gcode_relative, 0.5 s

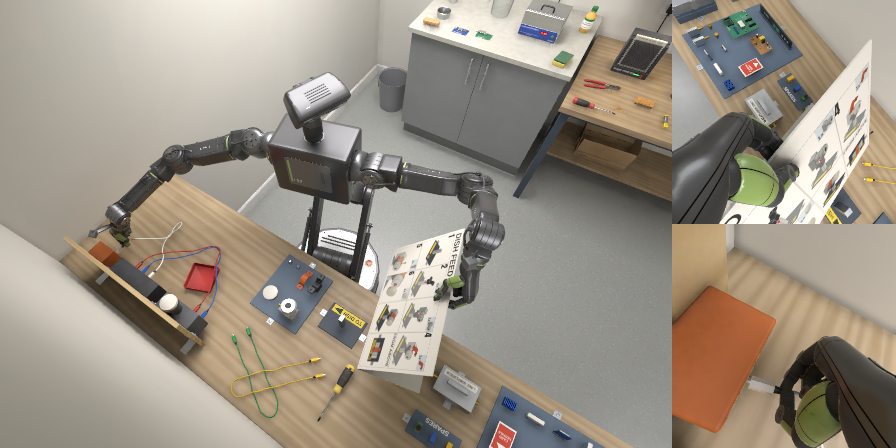R 442 -710 59, 28 18 -94, -26 -93 -25, 0, tips 16 44 105, 19 52 107, 6 45 63, -10 43 56, -22 42 51. L 410 503 405, 23 -66 -72, -49 -71 50, 0, tips 22 -46 121, 23 -59 124, 6 -52 122, -10 -43 56, -22 -42 51. Base. Camera 823 412 1364, -48 -22 -85, -33 94 -5

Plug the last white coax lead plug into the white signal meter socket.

T1 G91 G1 X0.5 Y4.5 Z-0.9
T2 G91 G1 X0.6 Y-0.3 Z-0.1
M100 (base) 0.0 0.0 0.1
